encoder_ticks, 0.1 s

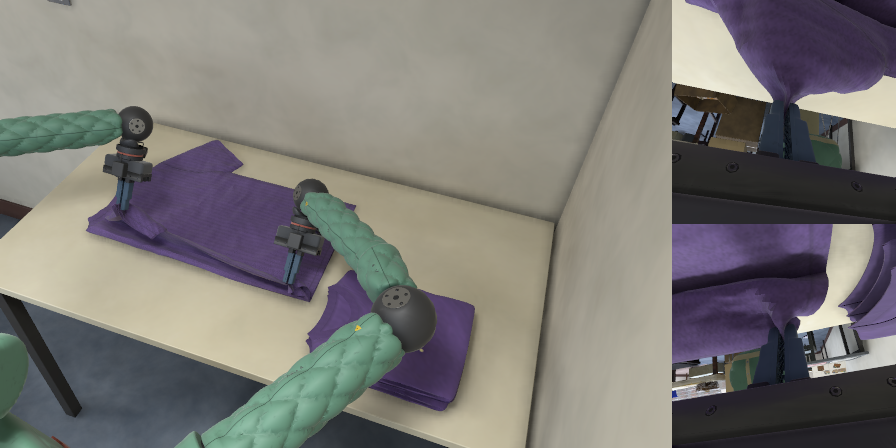R joints 104 33 -114 86 -45 107 -134, 743 -177 70, -71 -4 -71, 6 -100 0, 4. L joints 112 46 -112 93 130 -107 48, 730 288 147, -57 -3 -82, 6 -100 0, 4. Torso joints 475. Base. Camera -82 -619 1192, 66 26 -71, 39 -92 3
3236,2424,748,3025,1535,3264,522,4,3317,2569,771,3102,3522,835,2598,4,475,0,0,2048

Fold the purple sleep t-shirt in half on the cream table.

3239,2433,750,3046,1538,3260,533,0,3330,2590,773,3147,3535,838,2625,0,475,0,0,2048
